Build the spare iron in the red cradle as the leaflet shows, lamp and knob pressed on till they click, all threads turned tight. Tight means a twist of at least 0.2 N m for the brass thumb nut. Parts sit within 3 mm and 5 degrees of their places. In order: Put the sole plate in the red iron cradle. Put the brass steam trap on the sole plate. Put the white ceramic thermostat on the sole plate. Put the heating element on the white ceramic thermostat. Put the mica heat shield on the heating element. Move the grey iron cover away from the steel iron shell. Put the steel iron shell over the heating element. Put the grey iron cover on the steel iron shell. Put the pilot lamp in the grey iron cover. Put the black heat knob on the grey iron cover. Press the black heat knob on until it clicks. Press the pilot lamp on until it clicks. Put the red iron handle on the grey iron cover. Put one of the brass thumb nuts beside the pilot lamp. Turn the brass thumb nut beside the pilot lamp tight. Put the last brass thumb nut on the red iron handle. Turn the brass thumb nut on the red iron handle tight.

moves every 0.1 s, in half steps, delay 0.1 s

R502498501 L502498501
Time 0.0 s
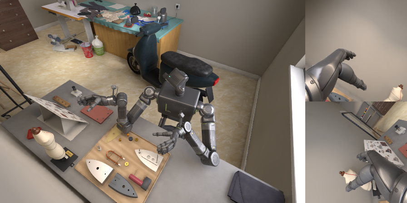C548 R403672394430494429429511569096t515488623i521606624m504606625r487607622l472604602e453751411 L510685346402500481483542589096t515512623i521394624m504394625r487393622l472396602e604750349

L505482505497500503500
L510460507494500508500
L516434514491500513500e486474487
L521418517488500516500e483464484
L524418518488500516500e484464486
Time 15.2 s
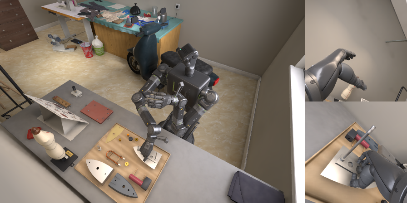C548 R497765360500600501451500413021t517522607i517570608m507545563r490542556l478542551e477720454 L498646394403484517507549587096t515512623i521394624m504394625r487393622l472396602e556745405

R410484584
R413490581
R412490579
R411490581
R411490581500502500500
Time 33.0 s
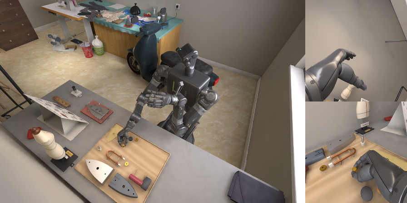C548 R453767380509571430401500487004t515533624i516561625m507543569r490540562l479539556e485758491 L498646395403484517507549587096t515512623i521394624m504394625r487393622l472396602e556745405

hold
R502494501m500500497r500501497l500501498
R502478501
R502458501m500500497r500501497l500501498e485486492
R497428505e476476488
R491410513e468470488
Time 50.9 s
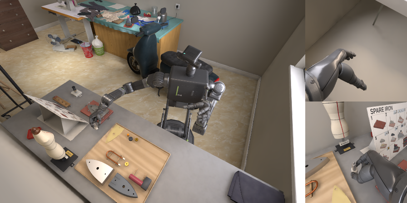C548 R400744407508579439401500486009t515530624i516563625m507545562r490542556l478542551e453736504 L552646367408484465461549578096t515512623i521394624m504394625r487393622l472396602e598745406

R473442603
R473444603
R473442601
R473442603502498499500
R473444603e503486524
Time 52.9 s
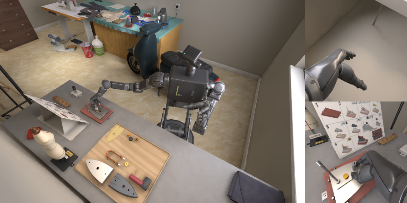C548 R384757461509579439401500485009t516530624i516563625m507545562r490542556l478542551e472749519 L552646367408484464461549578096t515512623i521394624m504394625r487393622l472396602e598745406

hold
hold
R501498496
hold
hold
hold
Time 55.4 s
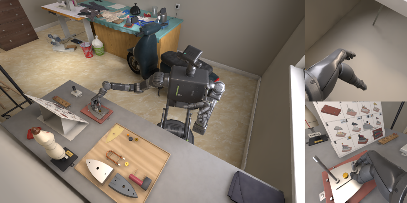C548 R384760460508579439401498485011t518528624i516564625m507545562r490543556l478542551e473750519 L552646367408484464461549578096t515512623i521394624m504394625r487393622l472396602e598745406

Rt498495500i499507500m500499504r500499504l501498503
Rt497494501i499508501m500498507l500499503
Rt497494501i499508501m499498508r500498507l500499503
Rt496494501i499506501m499499507l501499506
Ri500505500m499500505r500500504
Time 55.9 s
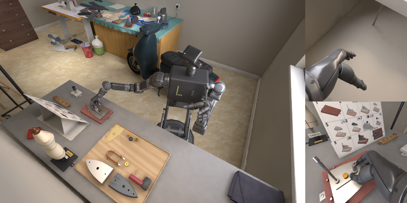C548 R384760460508579439401498485018t517524624i515571625m506543570r490541561l478541554e473750519 L552646367408484464461549578096t515512623i521394624m504394625r487393622l472396602e598745406

R502502499t496495500m500500502r500500502l501499504
Rt495496500m500501502r500500502
R502500499t497502500i500498500r500499502l500499501
R502488499t499510498i501490498m500501499r500499500l500500499
R502466499t500518496i502482496m500500497r500500497l500500497
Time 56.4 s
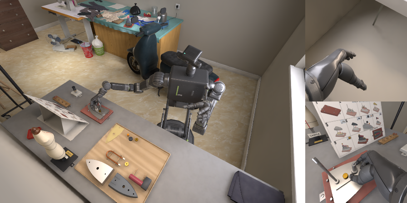C548 R384760460508579439401499485021t517523624i515574625m506544574r490540565l479539559e473750519 L552646367408484464461549578096t515512623i521394624m504394625r487393622l472396602e598745406

R501438498t501520494i502481495r500500497l501500497
R503418497t499493502i499505502m500500502r500500502l500500502
R503416497t499486503i498511503m500500502r500500502l500500502
R502430499t499484503i498512503m500500502r500500502l500500502
R502452499t500493501i499504501m500500501r500500501l500500501
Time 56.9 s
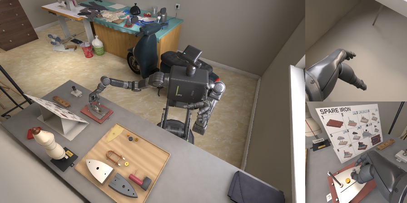C548 R384745460508579439401498485015t515526624i515569625m506544573r490540565l478539559e469746520 L552646367408484464461549578096t515512623i521394624m504394625r487393622l472396602e598745406

R501476498t500499500i500499500m500500501
hold
hold
Rt500501500
hold
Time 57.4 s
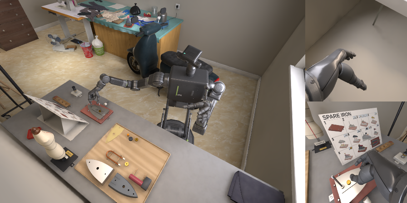C548 R384740460508579440401499485019t515523625i515571626m506543574r490540566l478539560e467743520 L552646367408484464461549578096t515512623i521394624m504394625r487393622l472396602e598745406

hold
hold
Rt500497501i500504501m500500504r500500501
Rt500487502i500515502m499503519r500498510l501499503
Rt500478501i502526500m498523541r499508536l502498522
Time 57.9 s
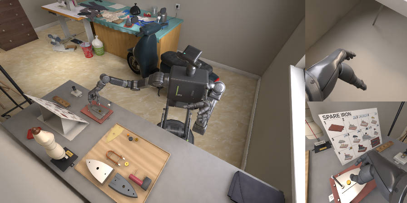C548 R384740460508579439401499485021t515522625i515573626m506543576r490540566l478539560e467743520 L552646367408484464461549578096t515512623i521394624m504394625r487393622l472396602e598745406

Rt500470498i504525499m497546545r497540554l498520545
Rt500476497i505520497m498559532r498563544l491554543
Rt500485497i504512498m500544512l491566521
Rm501519500l493548499
Rm501507499r500512498l501518494
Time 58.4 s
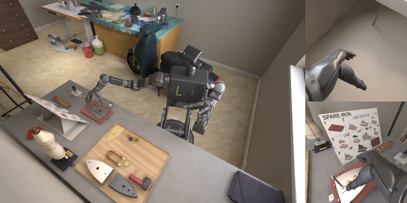C548 R384740460508579439401499485096t515489623i520604625m504602626r488597623l471593608e467743520 L552646367408484464461549578096t515512623i521394624m504394625r487393622l472396602e598745406

R502496499m500503500r500508499l501506497
hold
Rm500496500r500502500
Ri498501499m500471496r500482501l501495503
Ri496501499m501446477r500451490l502470506
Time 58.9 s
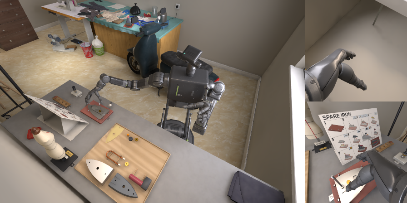C548 R384740460508579439401499485096t515488623i521604625m504604625r488606622l472603603e467743520 L552646367408484464461549578096t515512623i521394624m504394625r487393622l472396602e598745406

Ri495501499m502446460r502437461l507441489
Rm502466454r502454449l507442460
Rm501488470r502480459l503467454
Rm500499488l501493467
Rm500500496l500500490
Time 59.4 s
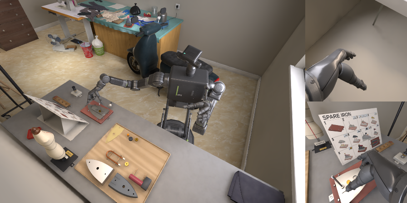C548 R384740460508579439401499485070t515488623i516602625m506544576r490540573l478538567e467743520 L552646367408484464461549578096t515512623i521394624m504394625r487393622l472396602e598745406

R501498498r500500495l501500495
R503498495r500501495
R504498491l501500498 B500499498
R504498484500498500500l500500499 B499499496
R505498480500496500500e496496501 B499498494
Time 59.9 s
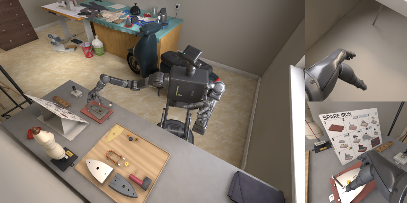C548 R384740460508579439401499486070t515488623i516602625m506544574r490540566l479539560e466743520 L552646367408484465462549578096t515512623i521394624m504394625r487393622l472396602e598745406

R507498475 B499498492
R512498470500496500500 B499497491
R512498463500496500500 B498497489
R513496459500494500500 B498496488
R512496455500494500500 B497495486
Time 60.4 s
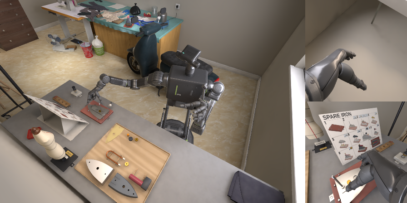C548 R384741460508579439401499485070t515488623i516602625m506544574r490540566l478539559e465743523 L547646369407484468464549580096t515512623i521394624m504394625r487393622l472396602e594745406

R514498448500494500500 B497495485
R515498444501494502500 B497495484
R518496439501492502500 B497495482
R519496436500492500500 B497494481
R519498434500492500500 B497493480
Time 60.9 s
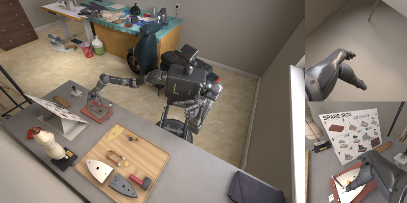C548 R384740460507580440401498485070t515488623i516602625m506544574r490540566l478539559e463743528 L538646373405484473469549581096t515512623i521394624m504394625r487393622l472396602e588745407

R520498430498490501500 B496493479
R520498426498490501500 B496493477
R524496424500490500500 B496493477
R526496422500490500500 B496493476
R523498419500490500500e476486482 B496493476
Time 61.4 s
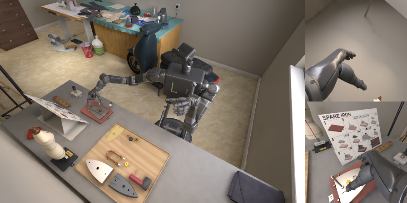C548 R384740460508579440401498485070t515488623i516602625m506544574r490540566l478539559e460742535 L527646379403484481475549584096t515512623i521394624m504394625r487393622l472396602e579745409

R524498416500490500500 B496492475
R524496416500490500500 B496492475
R525498418500488500500 B495492475
R524496416500488500500 B495492474
R526496416498490501500 B495492474
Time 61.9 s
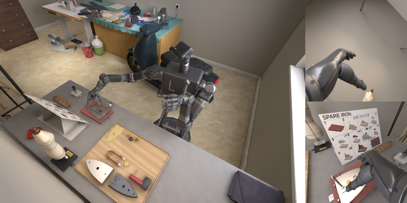C548 R384741460508580440401498485070t515488623i516602625m506544574r490540566l478539559e455738543 L514646387402484490483549586096t515512623i521394624m504394625r487393622l472396602e569745412

R525496418498490501500 B496492475
R524498416500490500500 B496492475
R523496419500490500500e469480471 B496492475
R525498418500490500500 B496492475
R524496424498490501500 B496492476
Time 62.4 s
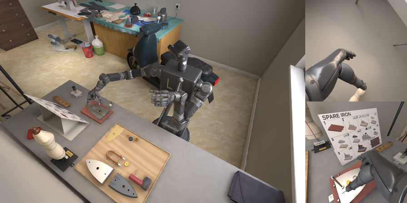C548 R384740461507579440401498486070t515488623i516602625m506544574r490540566l478539559e450734550 L502646396401484499491549587096t515512623i521394624m504394625r487393622l472396602e559745416

R522496425498490501500 B496493477
R522496425500490500500 B496493478
R522498429500490500500 B496494479
R521496434500490500500 B496494480
R519498436500492500500 B496494480
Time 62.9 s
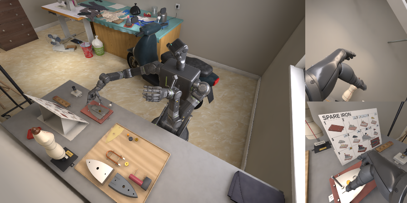C548 R384741461508579440401499485070t515488623i516602625m506544574r490540566l478539559e447733553 L492646405402484507498549587096t515512623i521394624m504394625r487393622l472396602e551745420

R518496441500492500500 B497494482
R516498446498494501500 B497494483
R515498450498494501500 B498495485
R514498454500494500500 B498496486
R513496459500494500500 B498496488
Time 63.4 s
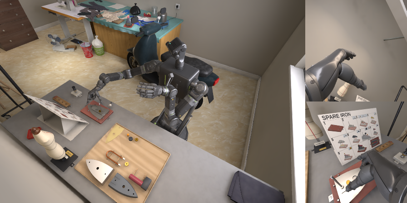C548 R384741461508579439401498486070t515488623i516602625m506544574r490540566l478539559e446735553 L485646413402484513504549587096t515512623i521394624m504394625r487393622l472396602e544745424

R514496463 B498496489
R512496470501496502500 B498497490
R508498477 B499498492
R507496479500496500500 B499498494
R506496486 B499499496
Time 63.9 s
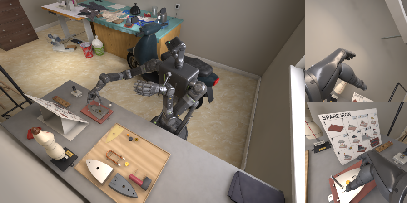C548 R384740461507579440401498486070t515488623i516602625m506544574r490540566l478539559e446736553 L482646417403484517507549587096t515512623i521394624m504394625r487393622l472396602e541745427

R506496490
hold
hold
hold
hold
hold
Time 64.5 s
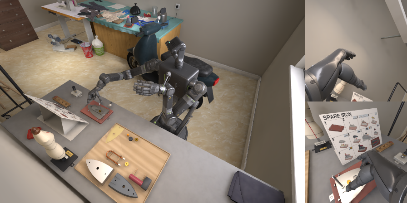C548 R384740460508579440401499485070t515488623i516602625m506544574r490540566l478539559e446736552 L481646418403484517507549587096t515512623i521394624m504394625r487393622l472396602e540745427

hold
R505496505503492503500t500503501i499496500
R509494508507482509500t500509501i500491500
R512494513510472512500t500511501i500489500
R515492515512466513500t500512500i500493499
R517492516515462515500t500511500i500492499
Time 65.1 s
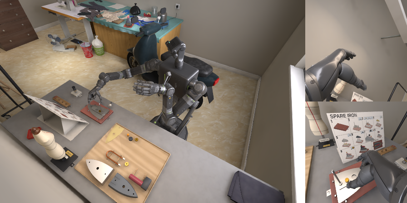C548 R386740462511583445404494472055t515498624i515591626m506544574r490540566l478539559e446735555 L481646418403484517507549587096t515512623i521394624m504394625r487393622l472396602e540745427

R516492514515462515500t500512500i500489500
R517492516515462515500t500514500i500488500
R517492516513462515500t500512500i500488500
R517492516513462515500t500511500i500495500
R516494514515462515500t500507500i500495500
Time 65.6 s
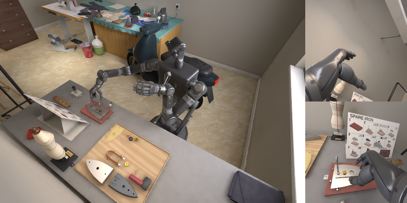C548 R389739467516590459419488442029t515515624i515576625m506544574r490540566l478539559e444729559 L481646418403484517507549587096t515512623i521394624m504394625r487393622l472396602e540745427

R517494516515462515500t500502500
R517492516515462515500t500502500
R517494516513462515500t500503499i500495499
R517492516513462515500t500501500i500499500
R519494515515462515500t500505499i500495499
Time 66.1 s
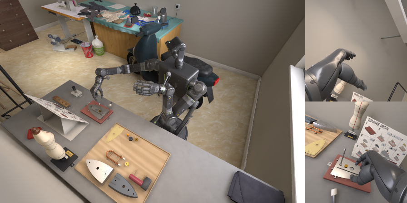C548 R393739471515596475444487418021t515522624i515571625m506544574r490540566l478539559e442725560 L481646418403484517507549587096t515512623i521394624m504394625r487393622l472396602e540745427

R519494515515462515500t500499500i500502500
R519494515515462515500
R519494515513462515500
R519492515513462515500
R519494515513462515500
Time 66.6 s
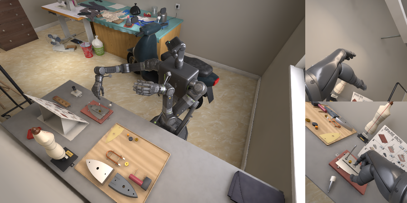C548 R397738476508599490474493404021t515522624i515572625m506544574r490540566l478539559e441722560 L481646418403484517507549587096t515512623i521394624m504394625r487393622l472396602e540745427

R518498513509462516500
R518502512503462518500
R515506510497464518500
R515508508493464519500
R514510506488464518500
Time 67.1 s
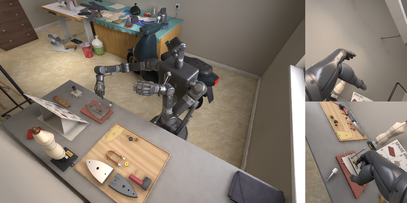C548 R400739479495600494507495400022t515521624i515573625m506544574r490540566l478539559e441721560 L481646418403484517507549587096t515512623i521394624m504394625r487393622l472396602e540745427

R514512504485464519500
R514512504484464517500
R514512504485466519500
R512512505483466519500
R512514505483464519500
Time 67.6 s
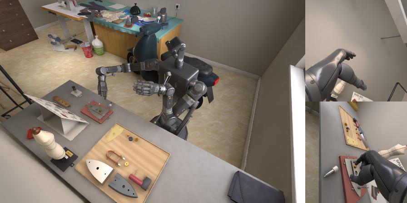C548 R402742479484596479537486408022t515521624i515573625m506544574r490540566l478539559e444724565 L481646418403484517507549587096t515512623i521394624m504394625r487393622l472396602e540745427

R512514505484464517500
R511514503484464517500
R511514503485464519500
R512514505485464519500
R512514505485466519500
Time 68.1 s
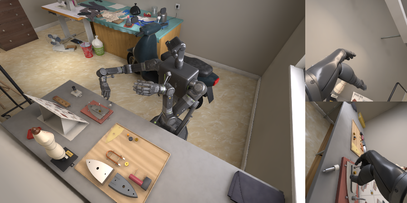C548 R404746480479589459566482427022t515521624i515573625m506544574r490540566l478539559e447729566 L481646418403484517507549587096t515512623i521394624m504394625r487393622l472396602e540745427

R512514505484466517500
R509514504484466517500
R509514504485464519500
R509514504485464519500
R509514504485464519500
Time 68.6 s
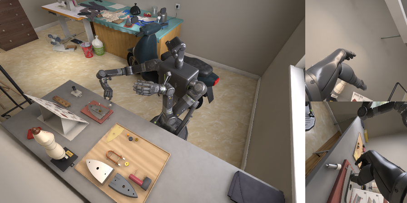C548 R406750480481579441586485452022t515521624i515573625m506544574r490540566l478539559e448733565 L481646418403484517507549587096t515512623i521394624m504394625r487393622l472396602e540745427

R509514504485466519500
R509516504485466519500
R509520504485466519500
R509526504486466516500
R507536502489474513500
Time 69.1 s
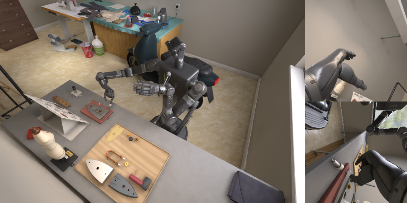C548 R408754481489567427598495481022t515521624i515573625m506544574r490540566l478539559e449736561 L481646418403484517507549587096t515512623i521394624m504394625r487393622l472396602e540745427

R504542501492482509500
R504532501
hold
hold
hold
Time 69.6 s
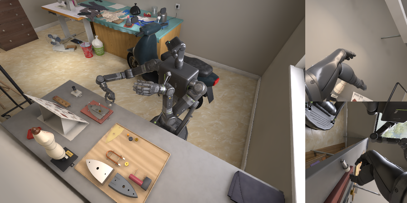C548 R409761481494563423600499492022t515521624i515573625m506544574r490540566l478539559e449738558 L481646418403484517507549587096t515512623i521394624m504394625r487393622l472396602e540745427

hold
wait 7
R504514501
R506530500499498502500
R508536500
R506528500
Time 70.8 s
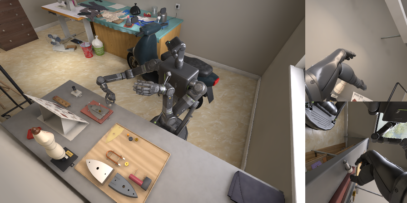C548 R409765481494563422600500492022t515521624i515573625m506544574r490540566l478539559e450739558 L481646418403484517507549587096t515512623i521394624m504394625r487393622l472396602e540745427

R504520501
R502516499
R502510499
hold
hold
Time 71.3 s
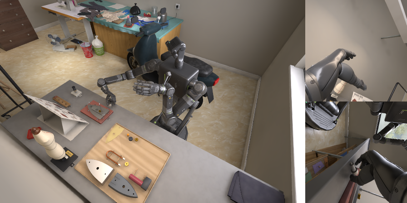C548 R410770481494563422600500492022t515521624i515573625m506544574r490540566l478539559e451741558 L481646418403484517507549587096t515512623i521394624m504394625r487393622l472396602e540745427

hold
Rt500502500i500499500
Rt500504500i500497500
hold
Rt500503500i500497500
Rt500503500i500497500
hold
Rt500503500i500497500
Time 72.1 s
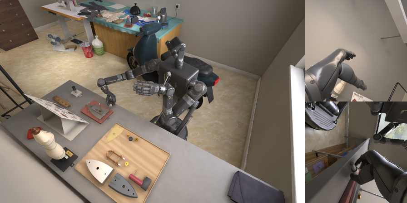C548 R410770481494563422600500492016t515526624i516569625m506544574r490540566l478539559e451741558 L481646418403484517507549587096t515512623i521394624m504394625r487393622l472396602e540745427

Ri500497500
Rt499503500i499497500
Ri499497500
Rt500503500i500497500
Rt500499500i500499500
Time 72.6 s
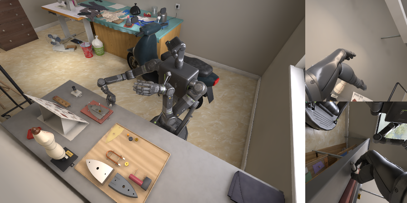C548 R410770481494563422600500492011t515529624i515566625m506544574r490540566l478539559e451741558 L481646418403484517507549587096t515512623i521394624m504394625r487393622l472396602e540745427

Rt501507498i501493498m500500499r500500499
Rt501514496i502486496m500500497r500500497l501501498
Rt502519494i503482494
Rm500500497r500500497l501501497
Rt502518494i503482494m500500497r500500497
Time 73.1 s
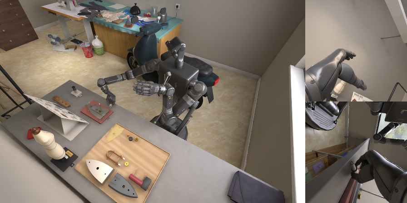C548 R410770481494563422600500492008t515531624i516564625m506544571r490540563l479540557e451741558 L481646418403484517507549587096t515512623i521394624m504394625r487393622l472396602e540745427

Rm500500497l500500498
Rm500500497r500500497l500500498
Rm500500497l500500498
R502488499
R502472499m500500497r500501497l500501498
R502446499500502500500e491480511
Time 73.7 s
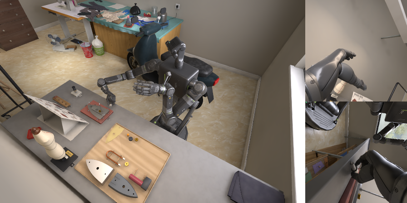C548 R410769481494563422600500492008t515531624i516564625m506544567r490540560l479540554e451741558 L481646418403484517507549587096t515512623i521394624m504394625r487393622l472396602e540745427

R502420499501506498500m500500497l500501498e485472515
R500418500507512494500
R498440499511522487500m500501498r500501499l500501499
R495464497514530484500
R495476495513534482500
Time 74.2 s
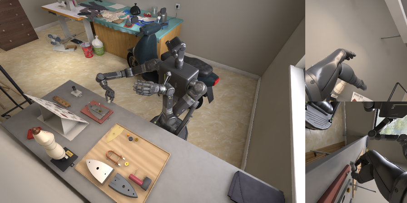C548 R409754481491566426599496484008t515531624i516564625m506544563r490541557l478541552e449736561 L481646418403484517507549587096t515512623i521394624m504394625r487393622l472396602e540745427

R495482495516534483500r500501499
R495484495516534483500
R495484497516534483500
R495484497514534484500
R495482495514534484500
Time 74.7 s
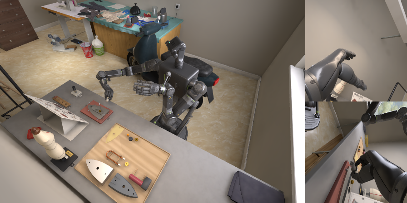C548 R407751480482577440589486456008t515531624i516564625m506545562r490542556l478542551e449734564 L481646418403484517507549587096t515512623i521394624m504394625r487393622l472396602e540745427

R493482496513534482500
R492482494515534481500
R493484496516534483500
R494484493516534483500t503518495r499501500
R493484496516534483500
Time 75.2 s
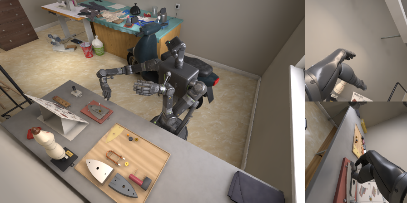C548 R404748480479587456569482430008t515531624i516564625m506545562r490542556l478542551e447731566 L481646418403484517507549587096t515512623i521394624m504394625r487393622l472396602e540745427

R493482496516534483500
R493482496514534484500
R492484494514534484500
R490484494516534483500
R490484494516534483500
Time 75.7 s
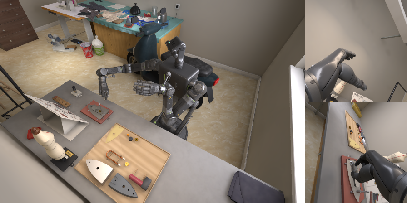C548 R402745479482595474543484411008t516531624i516564625m506545562r489543556l478542551e445727565 L481646418403484517507549587096t515512623i521394624m504394625r487393622l472396602e540745427

R493484496515534481500
R493484496515534481500
R491484496516534483500
R490486494512534482500
R490488493509536481500
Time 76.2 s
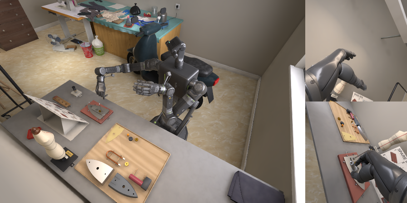C548 R399742479492599492514493401008t516531624i516564625m506545562r489543556l478542551e442723561 L481646418403484517507549587096t515512623i521394624m504394625r487393622l472396602e540745427

R489492491503536480500
R488496489497536482500
R488498487491536482500
R488500487489534482500
R488502487487534483500
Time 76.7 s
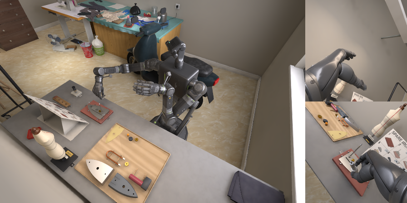C548 R396741477507600493483494402008t516531624i516564625m506545562r489543556l478542551e441723559 L481646418403484517507549587096t515512623i521394624m504394625r487393622l472396602e540745427

R490504486485534483500
R490502486485534483500
R490502486485534483500
R488502487485534483500
R490504486485536483500e507510510
